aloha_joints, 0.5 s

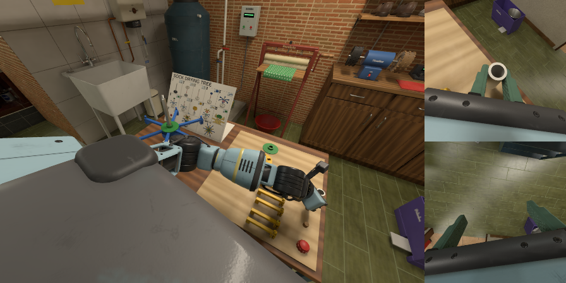R joints 114 74 -72 112 -76 114 -79, 367 -403 1197, 1 1 -100, 86 51 1, 110. L joints 71 18 -81 94 -153 50 45, 535 -69 924, 58 -51 -64, -65 -76 1, 25. Torso joints 495. Base. Head 39 44. Camera 107 52 1424, 56 46 -69, 63 -78 0
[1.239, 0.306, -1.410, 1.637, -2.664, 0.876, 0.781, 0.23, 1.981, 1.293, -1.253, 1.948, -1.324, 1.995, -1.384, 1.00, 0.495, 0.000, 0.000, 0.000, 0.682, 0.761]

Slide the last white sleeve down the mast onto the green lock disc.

[1.308, 0.524, -1.313, 1.964, -2.587, 1.141, 0.895, 0.00, 1.982, 1.294, -1.252, 1.948, -1.324, 1.995, -1.385, 1.00, 0.495, 0.000, 0.000, 0.000, 0.680, 0.760]
